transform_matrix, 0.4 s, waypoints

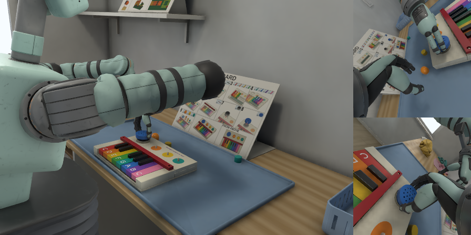R 468 92 72, 0 0 -100, -1 100 0, 51, tips 12 7 105, 17 72 105, 3 71 105. L 540 204 109, 0 0 -100, -50 87 0, 43, tips 13 -11 104, 18 -67 105, 3 -67 105. Base. Camera -96 -758 474, 61 72 -32, 77 -64 4
right matrix: -1.000 -0.008 -0.002 0.468 -0.008 1.000 0.002 0.092 0.002 0.002 -1.000 0.072; gripper: 0.051; thumb: 0.012 0.007 0.105; index: 0.017 0.072 0.105; middle: 0.003 0.071 0.105
left matrix: -0.865 -0.502 0.000 0.540 -0.502 0.865 -0.005 0.204 0.002 -0.004 -1.000 0.109; gripper: 0.043; thumb: 0.013 -0.011 0.104; index: 0.018 -0.067 0.105; middle: 0.003 -0.067 0.105
base: 0.000 0.000 0.000

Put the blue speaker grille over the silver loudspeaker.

right matrix: -1.000 -0.008 -0.011 0.467 -0.008 1.000 -0.004 0.092 0.011 -0.004 -1.000 0.068; gripper: 0.037; thumb: 0.012 0.025 0.103; index: 0.017 0.060 0.104; middle: 0.003 0.064 0.104
left matrix: -0.865 -0.502 0.000 0.540 -0.502 0.865 -0.004 0.204 0.002 -0.003 -1.000 0.109; gripper: 0.044; thumb: 0.012 -0.011 0.104
